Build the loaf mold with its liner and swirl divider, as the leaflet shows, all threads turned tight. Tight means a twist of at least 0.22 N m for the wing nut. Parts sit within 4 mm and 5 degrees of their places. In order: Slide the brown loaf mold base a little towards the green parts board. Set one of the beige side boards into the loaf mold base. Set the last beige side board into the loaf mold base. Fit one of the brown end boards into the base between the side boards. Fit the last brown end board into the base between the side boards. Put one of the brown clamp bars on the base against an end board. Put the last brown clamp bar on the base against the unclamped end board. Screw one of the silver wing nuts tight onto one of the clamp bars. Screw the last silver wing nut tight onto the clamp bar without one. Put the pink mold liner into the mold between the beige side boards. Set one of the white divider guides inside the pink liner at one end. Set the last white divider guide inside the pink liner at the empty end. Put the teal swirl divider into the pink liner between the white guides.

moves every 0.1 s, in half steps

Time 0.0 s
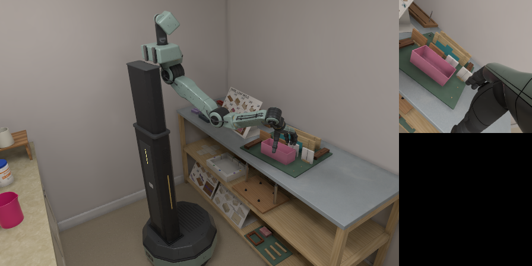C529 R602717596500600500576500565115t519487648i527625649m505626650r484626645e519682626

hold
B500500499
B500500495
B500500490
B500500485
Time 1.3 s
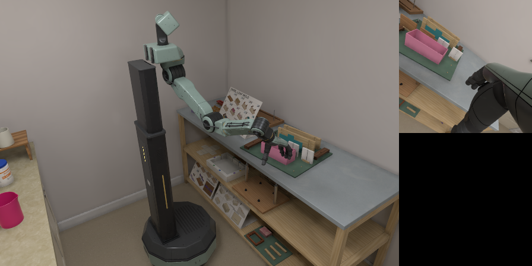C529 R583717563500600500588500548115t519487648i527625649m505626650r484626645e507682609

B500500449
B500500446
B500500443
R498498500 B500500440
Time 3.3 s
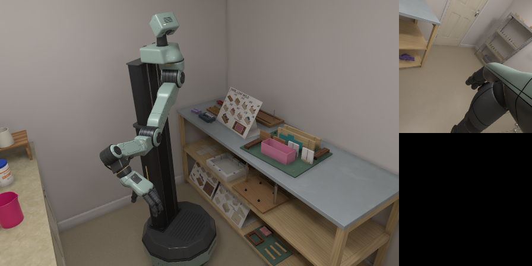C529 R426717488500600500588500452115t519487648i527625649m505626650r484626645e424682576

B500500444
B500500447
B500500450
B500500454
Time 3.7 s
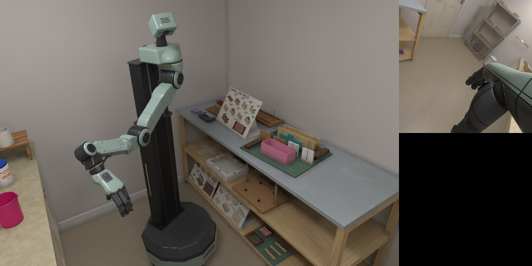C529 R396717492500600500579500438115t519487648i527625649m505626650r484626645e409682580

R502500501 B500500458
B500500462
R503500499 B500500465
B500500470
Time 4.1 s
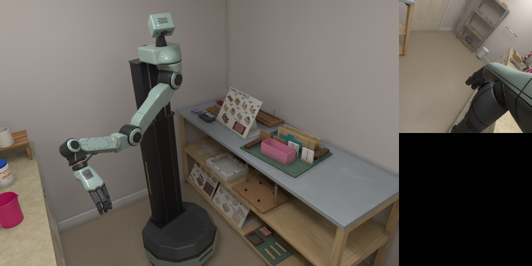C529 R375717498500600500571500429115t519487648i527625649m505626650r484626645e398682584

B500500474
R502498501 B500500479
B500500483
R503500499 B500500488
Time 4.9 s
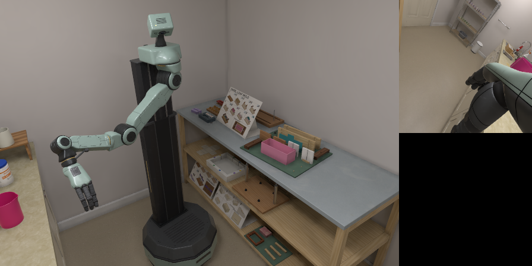C529 R362717503500600500565500424115t519487648i527625649m505626650r484626645e392682586

B521500500
B528500500
B536500500
B543500500
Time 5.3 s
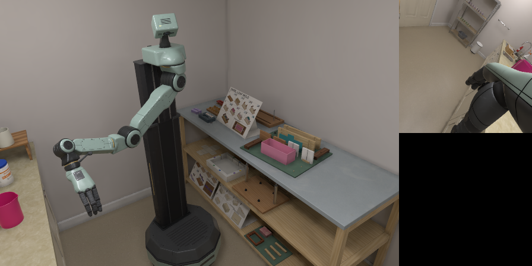C529 R370717494500600500565500424115t519487648i527625649m505626650r484626645e400682577

B548500499
B553500499
B557500499
B559500499
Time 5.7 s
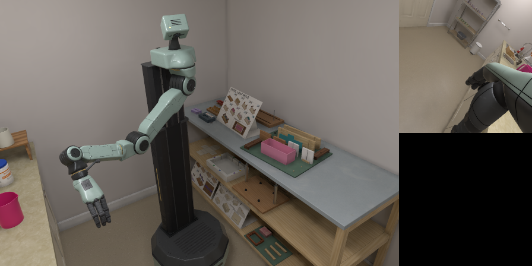C529 R384717477500600500564500424115t519487648i527625649m505626650r484626645e414682560

B560500499
B561500499
B560500499
B559500499
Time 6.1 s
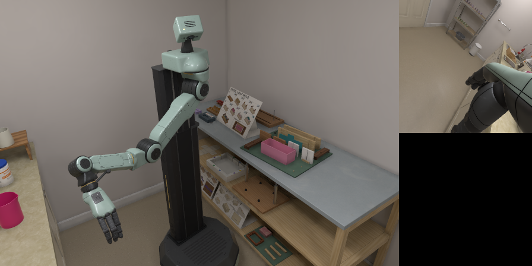C529 R401717456500600500564500423115t519487648i527625649m505626650r484626645e432682539

B555500499
B551500499
B546500499
B540500499
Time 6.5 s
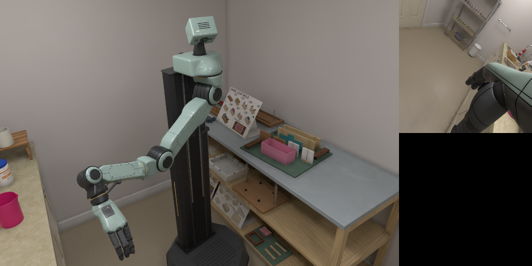C529 R416717438500600500564500423115t519487648i527625649m505626650r484626645e446682522

B533500499
B525500499
B517500500
B509500500
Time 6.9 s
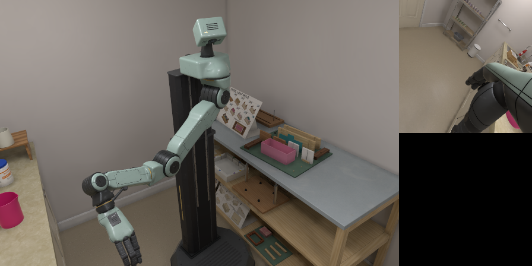C529 R423717430500600500564500423115t519487648i527625649m505626650r484626645e453682513

B503500501
B500500505
B499500511
B499500517
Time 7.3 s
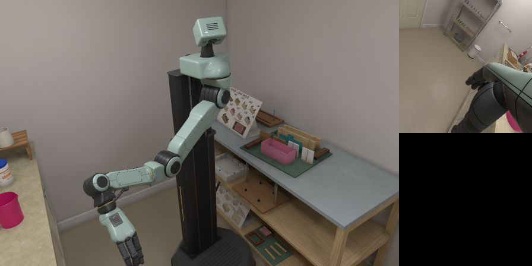C529 R425717428500600500565500424115t519487648i527625649m505626650r484626645e455682512

B500500522
R504500500 B500500527
B500500532
B500500536
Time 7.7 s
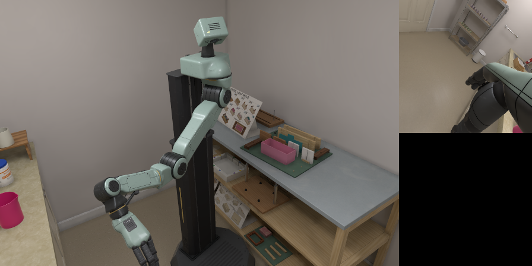C529 R440717423500600500571500430115t519487648i527625649m505626650r484626645e462683508

B500500540
B500500545
B500500549
R503500499 B500500553
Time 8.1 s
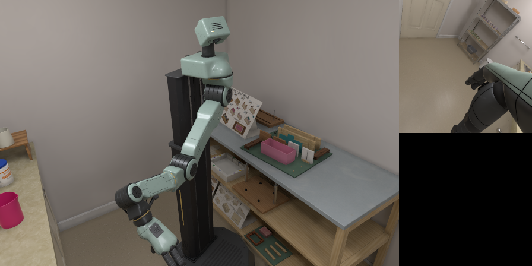C529 R463717416500600500580500440115t519487648i527625649m505626650r484626645e474683504

B500500556
B500500559
B500500562
B500500564
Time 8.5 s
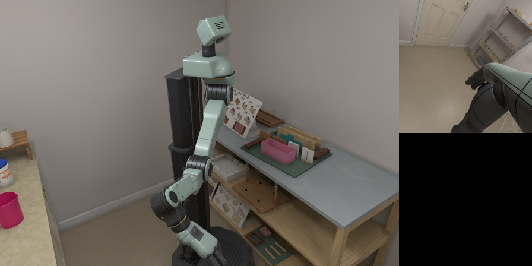C529 R497717413500600500589500455115t519487648i527625649m505626650r484626645e491683501

B500500566
B500500568
R501498502 B500500568
B500500569
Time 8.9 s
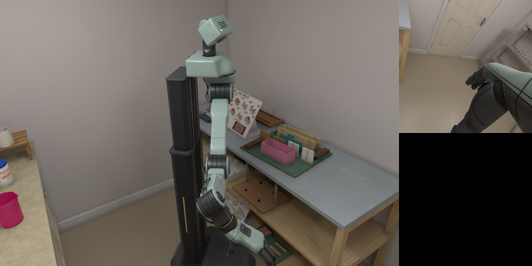C529 R534717416500600500597500475115t519487648i527625649m505626650r484626645e511683501

B500500569
B500500569
B500500568
B500500567
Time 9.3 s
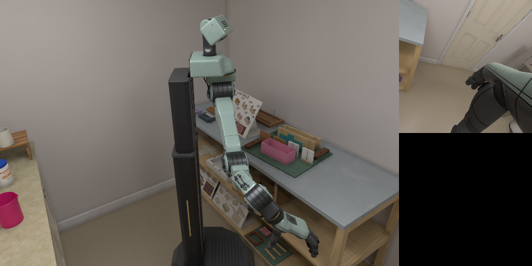C529 R571717428500600500600500496115t519487648i527625649m505626650r484626645e530683506

B500500565
B500500564
B500500561
B500500558
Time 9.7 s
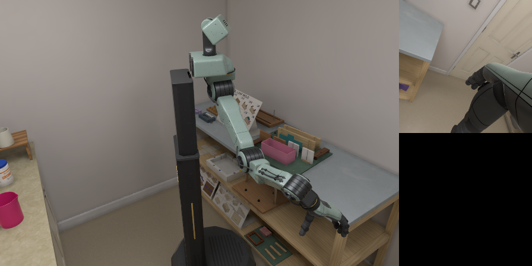C529 R603717445500600500599500516115t519487648i527625649m505626650r484626645e547683514

B500500555
B500500552
R498500500 B500500547
B500500543
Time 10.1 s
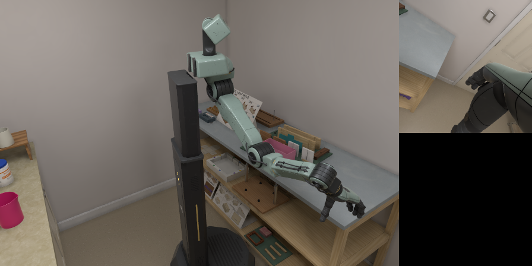C529 R625717464500600500595500531115t519487648i527625649m505626650r484626645e559683523

R498500498 B500500539
B500500535
B500500530
B500500524
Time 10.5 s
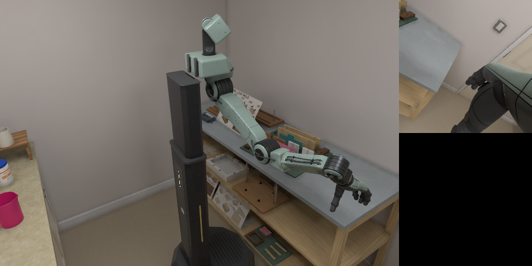C529 R639717478500600500591500542115t519487648i527625649m505626650r484626645e567682529

B500500519
B500500514
R498500498 B500500509
hold
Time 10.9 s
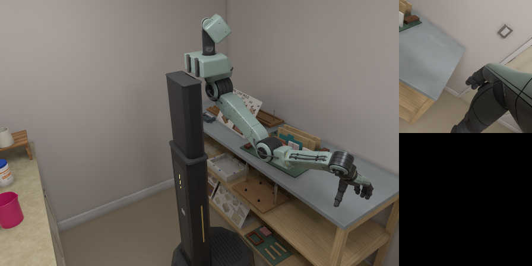C529 R644717485500600500589500546115t519487648i527625649m505626650r484626645e569682533

hold
hold
R504496529502502498500t500503501i500497501m500497500r500497500
R510494560504502499500t500507501i500493501m500493500r500493500
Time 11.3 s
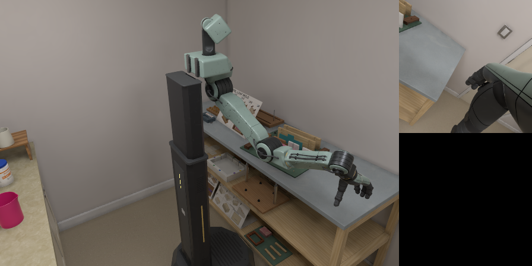C529 R644716487501600501589499545115t519488648i527625649m505625650r484625645e569684534

R517502589506504497500t500510501i500490501m500490500r500490500
R522506612510504497500t500510500i500490500m500489500r500490500
R518512621510504497500t500510500i500491499m500489500r500490500
R518512623510504497500t500510500i500491500m500490500r500490500
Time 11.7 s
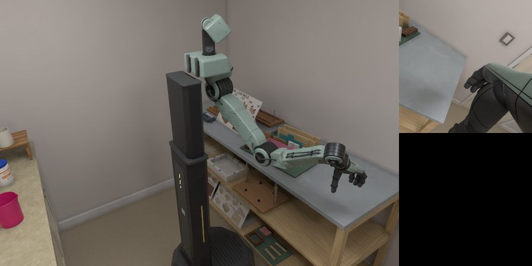C529 R648717510503600506591495542091t520501649i527611650m505612650r484612645e569698546

R516510625512504500500t500511500i500490500m500490500r500489500
R514506627512504500500t500511500i500490500m500490500r500489500
R512506627512502500500t500511500i500489500m500489500r500489500
R508504626512500502500t500510500i500490500m500489500r500489500
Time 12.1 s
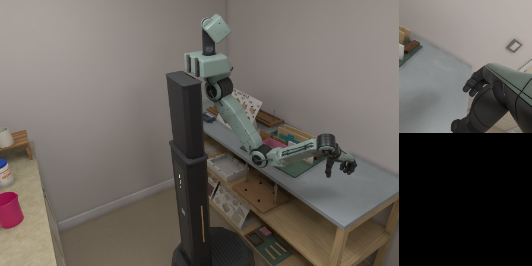C529 R652719538504599514592491539065t520514649i527598650m505598650r484598645e567709561

R506500626510500503500t500509500i500489500m500489500r500489500
R504500626510500503500t500509500i500489500m500489500r500490500
R504498626512500504500t500508500i500494500m500495500r500495500
R502496623512500504500t500503500i500496500m500496500r500497500
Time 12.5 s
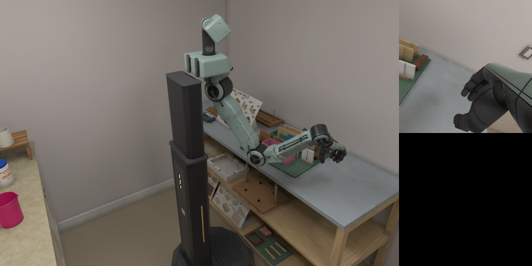C529 R653719566502598520592490538041t519525649i527585650m505585650r484586645e566716574

R500494623509498505500t500503500i500499500
R500494625509498505500t500504499i500496499m500497499
R498492625509498505500t500501500i500500499m500499500r500499500
R496492625509498505500t500501500i500501500
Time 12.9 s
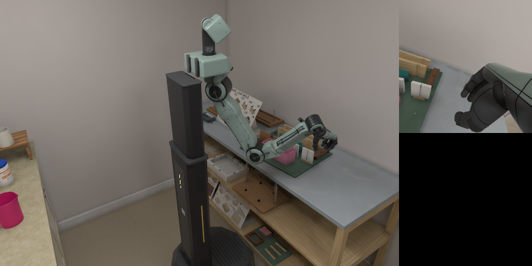C529 R653717594498596526592492538034t520529648i527582649m505583649r484585645e565719586

R496492623509498505500t500499500m500501500
R496490623509498505500
R496488623509498505500
R496488625511496506500
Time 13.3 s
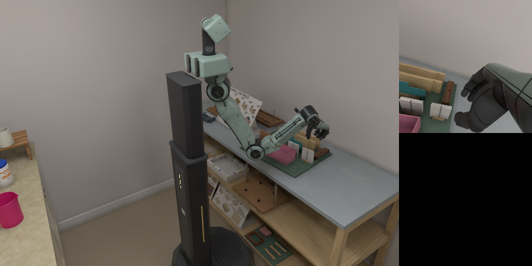C529 R652715622493594532592493539037t519528648i527584650m505584649r484584645e566721597

R494490624509496505500
R494490624509496505500
R494488624509498505500
R494488622509498505500
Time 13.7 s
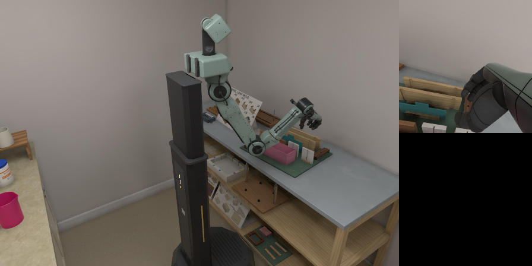C529 R651713650488592538591495541037t519528648i527584650m505584649r484584645e567720607

R494488622509496505500
R494488624509496505500
R494488624509498505500
R494488624509498505500
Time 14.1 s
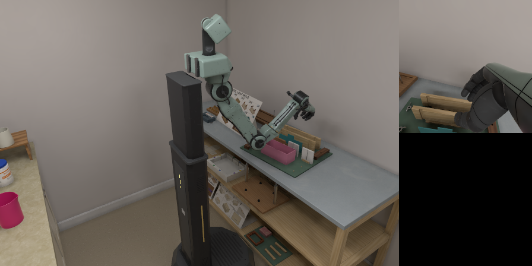C529 R649710678482588543590497543037t519528648i527584650m505584649r484584645e570717619

R494488622509496505500
R494488622509496505500
R494490624509498505500
R494490624510498503500
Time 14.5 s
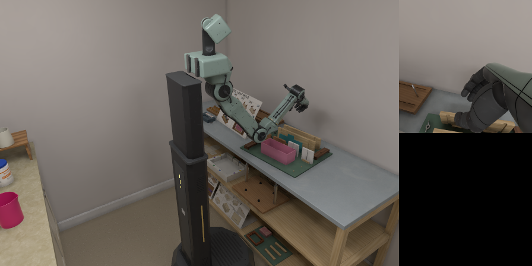C529 R648707706476584548589499546037t519528648i527584650m505584649r484584645e573712631

R494488622510498503500
R494488622509498505500
R494488624509498505500
R496490625510498503500
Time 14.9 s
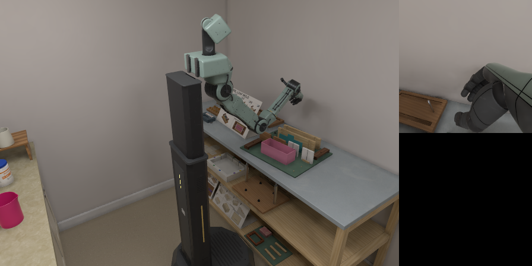C529 R646705734471580553588500548037t519528648i527584650m505584649r484584645e576704644

R494490622510498503500
R494490622510500503500
R493494616510500503500
R493498604508500503500
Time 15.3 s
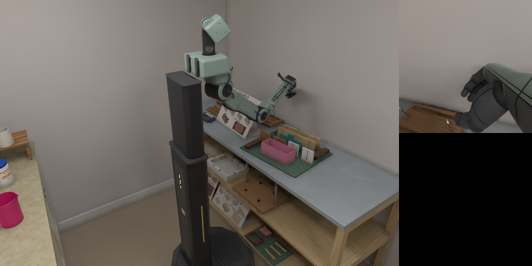C529 R644703762467575557587500550037t519528648i527584650m505584649r484584645e578692658

R494502578506500503500
R496504550504500501500
R499504522
R503502504502502498500
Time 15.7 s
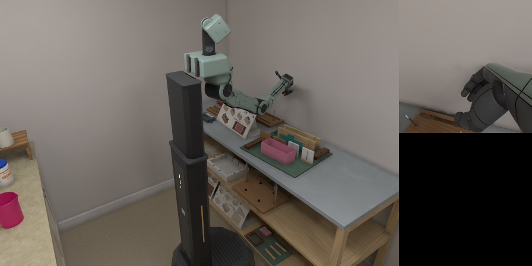C529 R642704775465574558586501551037t519528648i527584650m505584649r484584645e579685664

hold
hold
hold
hold
R500502498
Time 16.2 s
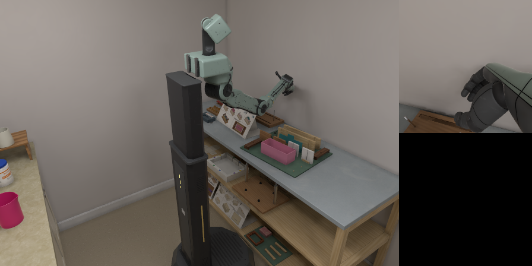C529 R643704775466573559586500550037t519528648i527584650m505584649r484584645e578686664

R500510498e500512500
R500524498e500526500
R500538500e500536500
R502548500e500540500
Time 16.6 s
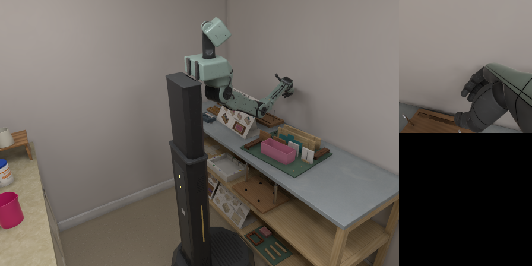C529 R643709774466573559586500550037t519528648i527584650m505584649r484584645e578691664

R500550500e500542500
R500542500e500542500
R500538500e500542500
R500542500e500542500
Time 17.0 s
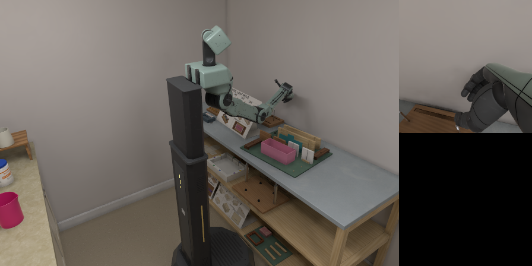C529 R643719774466573559586500550037t519528648i527584650m505584649r484584645e578700664

R500540500e500540500
R500538500e500540500
R500540500e500542500
R500542500e500542500
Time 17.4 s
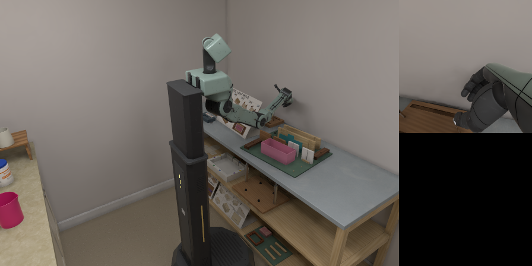C529 R643729774466573559586500550037t519528648i527584650m505584649r484584645e578709664

R500540500e500542500
R500540500e500542500
R500540500e500542500
R500534500e500540500
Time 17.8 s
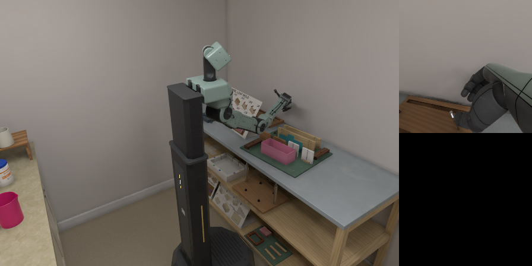C529 R643738774466573559586500550037t519528648i527584650m505584649r484584645e578719664

R500524500e502534500
hold
hold
hold
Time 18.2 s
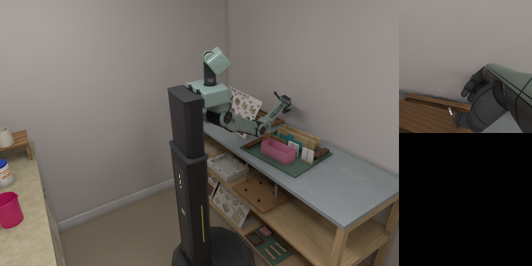C529 R643741775466573559587500550037t519528648i527584650m505584649r484584645e579723664

hold
hold
R491508505
R482514512
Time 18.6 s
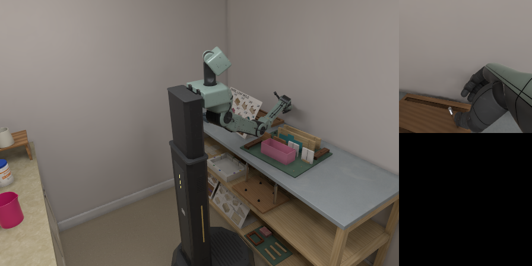C529 R642741775466573559586500550037t519528648i527584650m505584649r484584645e578723664

R478516515500498500500
R480516516
R484516514
R488518515
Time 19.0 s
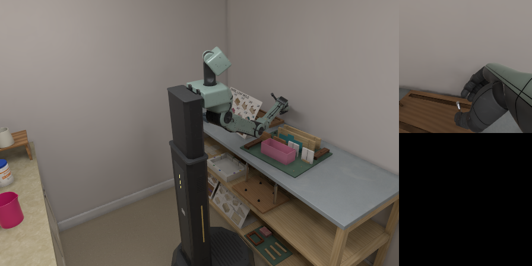C529 R638745778465573559586500551037t519528648i527584650m505584649r484584645e576724665

R490518515
R492516513
hold
hold
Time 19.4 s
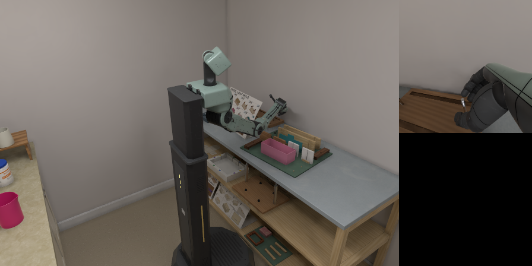C529 R636748781465573559586500551037t519528648i527584650m505584649r484584645e575724666

hold
Rt500503500i500497500m500497500r500496500
Rt500505500i500495500m500496500r500495500
Ri500495500m500496500r500495500
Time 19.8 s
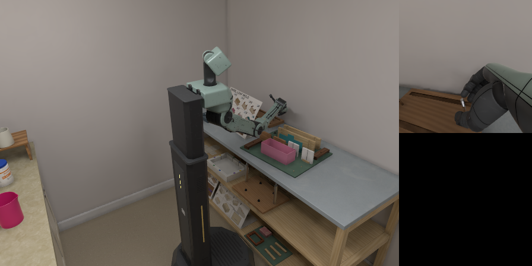C529 R636748781465573559586500551032t520531648i527581650m505581649r484581645e575724666

Rt500504500i500495500m500496500r500495500
R500500500t500503500i500495500m500496500r500495500
Rt500503500i500495500m500496500r500495500
Rt500504500i500495500m500496500r500495500
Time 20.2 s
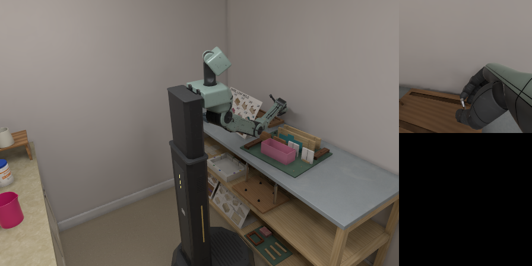C529 R636748781465573559586500551022t520535649i527575650m505576649r484575645e575724666

Ri500495500m500496500r500495500
Rt500504500i500495500m500496500r500495500
Rt500504500i500494500m500496500r500495500
Rt500504500i500494500m500496500r500495500
